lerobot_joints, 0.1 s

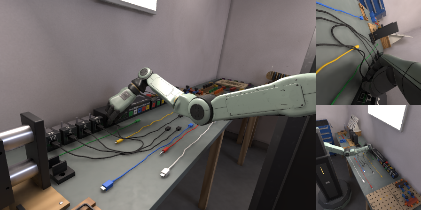R joints 102 55 49 45 -91 -114, 68 -757 44, 7 -49 -87, 99 13 0, 2, tips 24 43 148, 22 74 151, 8 54 76, -14 52 67. Torso joints 468. Base. Camera 631 -129 425, -78 -53 -33, -58 81 9
{"j1.pos": 102.2, "j2.pos": 55.1, "j3.pos": 49.5, "j4.pos": 44.5, "j5.pos": -90.7, "j6.pos": -113.6, "grip.pos": 1, "thumb_x.pos": 24.1, "thumb_y.pos": 43.3, "thumb_z.pos": 147.8, "index_x.pos": 22.2, "index_y.pos": 74.0, "index_z.pos": 150.8, "middle_x.pos": 8.2, "middle_y.pos": 53.7, "middle_z.pos": 75.9, "ring_x.pos": -13.6, "ring_y.pos": 51.5, "ring_z.pos": 67.3, "t1.pos": 467.9, "forward.pos": 0.0, "left.pos": 0.0, "turn_left.pos": 0.0}

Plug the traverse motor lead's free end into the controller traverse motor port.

{"j1.pos": 102.3, "j2.pos": 53.6, "j3.pos": 52.3, "j4.pos": 44.3, "j5.pos": -90.5, "j6.pos": -112.3, "grip.pos": 0, "thumb_x.pos": 24.2, "thumb_y.pos": 75.0, "thumb_z.pos": 133.6, "index_x.pos": 27.7, "index_y.pos": 37.4, "index_z.pos": 133.6, "middle_x.pos": 8.2, "middle_y.pos": 53.6, "middle_z.pos": 75.8, "ring_x.pos": -13.6, "ring_y.pos": 51.0, "ring_z.pos": 67.3, "t1.pos": 467.8, "forward.pos": 0.0, "left.pos": 0.0, "turn_left.pos": 0.0}
